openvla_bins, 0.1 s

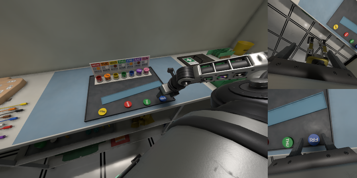R 180 34 545, -12 42 90, 94 -24 24, 62. L -282 33 91, 0 70 72, 80 -43 42, 110. Base. Head -37 46. Camera 461, 0 -70 -72

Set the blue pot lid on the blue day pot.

128 129 128 128 128 128 144 128 128 128 128 128 128 255 128 128 128 128 128
